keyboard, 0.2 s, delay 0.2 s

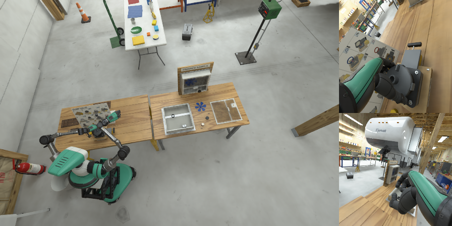R -599 1334 686, 24 73 64, 79 -53 30, 8, tips 18 31 106, 18 64 108, 6 44 74, -9 41 66, -21 39 60. L -956 1642 611, -5 100 0, -59 -3 -81, 94, tips 15 11 123, 21 -98 126, 4 -98 126, -12 -94 122, -28 -96 106. Base. Camera 1757, -6 89 45, 100 7 0

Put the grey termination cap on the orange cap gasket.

L> s1 e2 x14
